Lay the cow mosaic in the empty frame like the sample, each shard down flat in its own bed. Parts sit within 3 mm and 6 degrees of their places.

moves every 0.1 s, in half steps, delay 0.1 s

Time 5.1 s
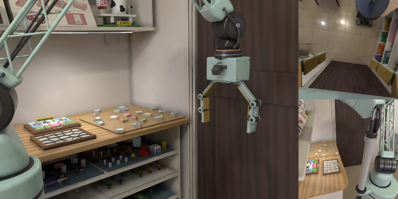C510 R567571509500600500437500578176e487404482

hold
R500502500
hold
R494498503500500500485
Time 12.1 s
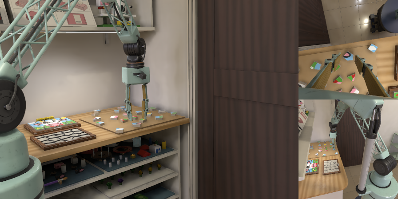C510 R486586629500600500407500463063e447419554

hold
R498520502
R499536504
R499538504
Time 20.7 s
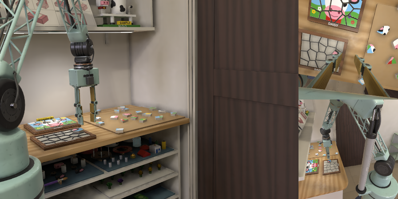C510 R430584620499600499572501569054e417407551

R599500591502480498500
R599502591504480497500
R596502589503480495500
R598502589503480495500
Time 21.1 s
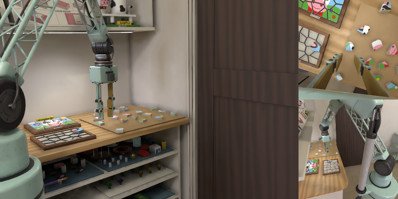C510 R450584639498600498561502579051e429418561

R597500591504480497500
R599500591506480497497
R597502591506480497500
R597504591505480495496
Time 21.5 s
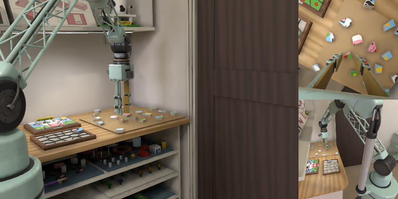C510 R471584658498600498549502587049e440432570

R595508591505480495500
R587512583505482495500
R577518572506484497500
R556518555504488497500
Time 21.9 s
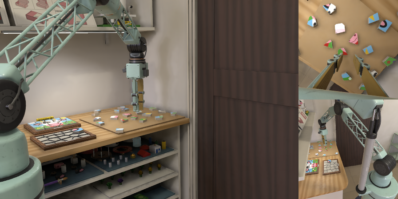C510 R490585675499600498536502593047e450451580

R537514536
R518508519505496495500
R508502509
hold
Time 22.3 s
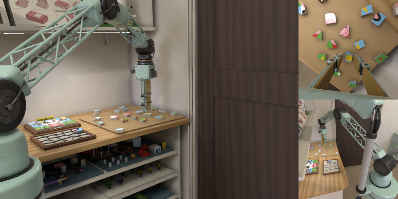C510 R497587682499600499531501595047e453458583

hold
hold
hold
R496512503
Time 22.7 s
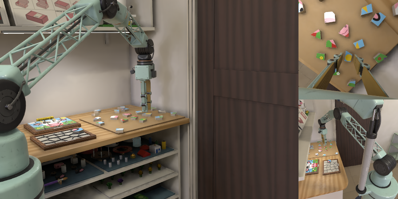C510 R497587682500600500531500595047e453457583

R495522505
R496528503
R498522500
R500514500
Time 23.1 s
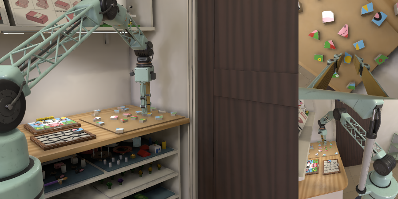C510 R497592683500600500531500595047e453459584

hold
hold
R500500500500502500460
R500502500500502500460
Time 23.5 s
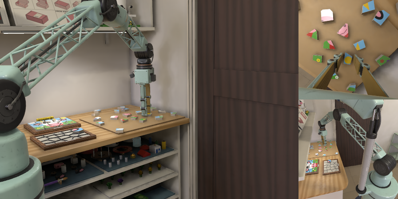C510 R497593683500600500531500595047e453460584

R500502500500500500460
R500500500500498500464
hold
hold
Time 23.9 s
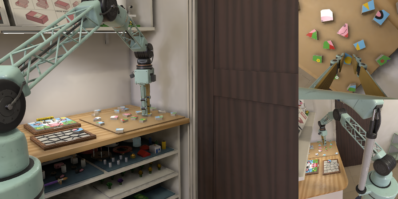C510 R497593683500600500531500595032e453460584

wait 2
R500484500
R498468498
R488464490500490500500
R472476478500478500500
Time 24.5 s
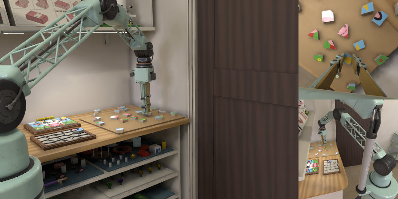C510 R496589683501600501530499595032e452456583

R448480458498458500500
R429476443498440500500
R418482433498430500500
R411492430496428503500
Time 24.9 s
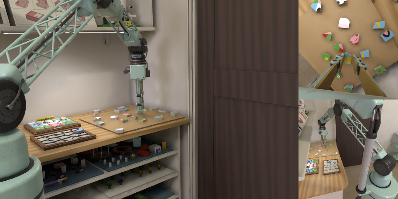C510 R485585673501600502495498600032e443440575

R411498428494426503500
R411498428494426503500
R409496428496426503500
R411498430496426501500
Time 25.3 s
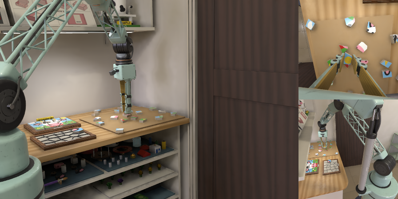C510 R465584658501600502444499583032e433425567

R411498430494426501500
R411498430494426501500
R411498428494426503500
R411496430496426503500
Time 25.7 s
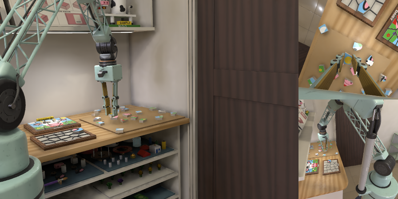C510 R447584643502600502409501541032e422415559

R411496430496426503500
R411498430496424503500
R413504430494426503500
R413508432494428503500
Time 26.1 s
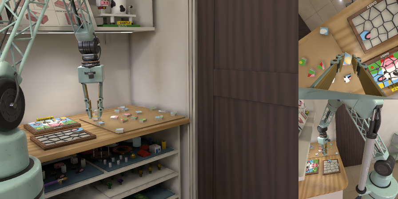C510 R428583628501600502401501486032e412407552

R423512440496436503500
R437512452496448503500
R458512467496464503500
R474508480496478503500
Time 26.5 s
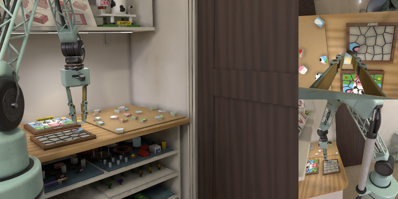C510 R412585615501600501416501446032e404403548

R488502492498490502500
hold
hold
hold
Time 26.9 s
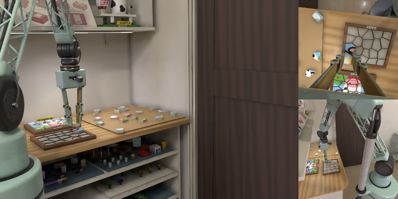C510 R410586614500600500420500440032e404403548

R502510498
R503520495
R504524497
R502520500
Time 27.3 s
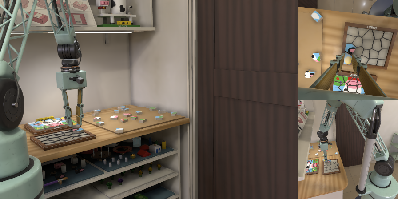C510 R411589613500600500420500440032e404405550

R500516500
R500516500
R500510500
hold
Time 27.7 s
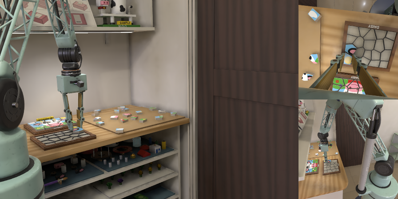C510 R411592613500600500420500440032e405406552

hold
hold
R500500500
hold
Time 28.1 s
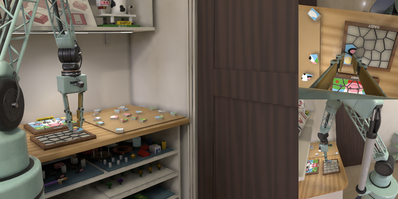C510 R411592613500600500420500440032e405406552

hold
hold
R500500500500500500510
R500500500500500500506
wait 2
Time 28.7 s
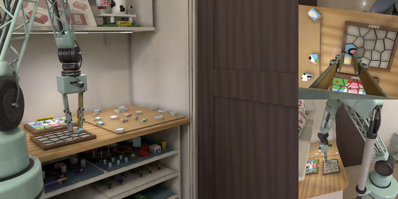C510 R411592613500600500420500440041e405406552

R500498500
R500486500
R500474500
R510472509
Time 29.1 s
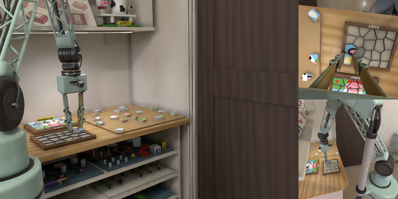C510 R411589613500600500420500440038e404405550

R526480520
R554484542
R581484561498500500503
R600490574
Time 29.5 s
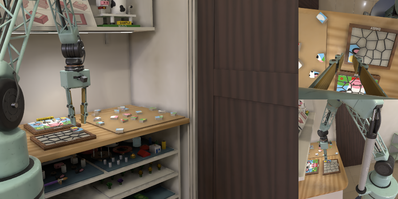C510 R419585619500600500420500440038e410406551

R607496581500500500503
R610500583
R610500585
R608500583
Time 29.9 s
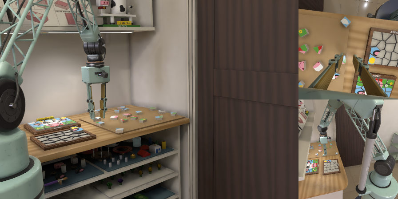C510 R441584637498600498420497440042e424416560

R610502583
R610502583505498495503
R610502585
R610500585
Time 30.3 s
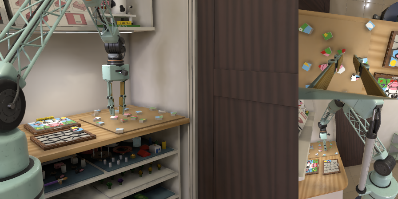C510 R464584654498600498420497439045e436429569

R610502585
R610502585
R608502585
R605504581
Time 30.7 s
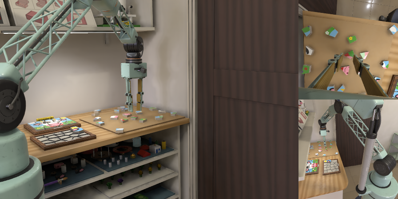C510 R487583672498600498420497439045e449447578

R601504578503500495503
R591508570
R578514564
R568518555
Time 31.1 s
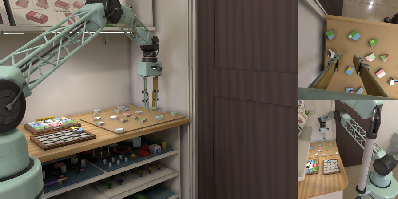C510 R507584687498600497421497439047e460472587

R554518545506500497500
R541514536
R526508522
R515506514
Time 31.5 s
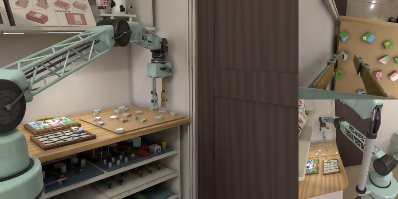C510 R518586695499600499421498439048e466491592

hold
hold
hold
hold
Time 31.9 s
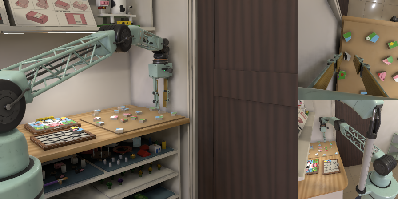C510 R519587696500600500421500439048e466491592

R500512502
R499524504500498500500
R499528504
R500522502
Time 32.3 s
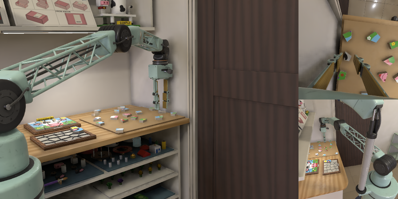C510 R519591697500600500421499439048e466494592

R500512500
R500506500
R500500500
hold
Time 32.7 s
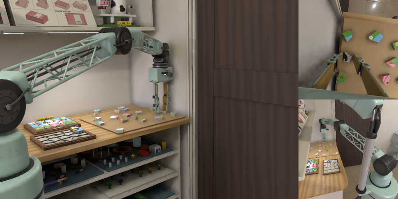C510 R519593697500600500421500439048e466494592

R500500500500500500460
R500500500500500500460
R500500500500500500460
R500500500500500500460
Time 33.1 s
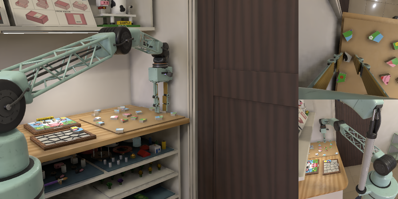C510 R519593697500600500421500439041e466494592

R500500500500500500465
hold
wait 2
R500484500
R500468500500502500500
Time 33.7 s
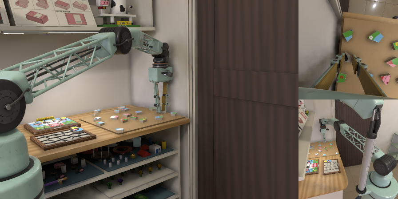C510 R519593697500600500421500439031e466494592

R493466495500506500500
R486480488500510500500
R469484475500520500500
R453476461500532500500
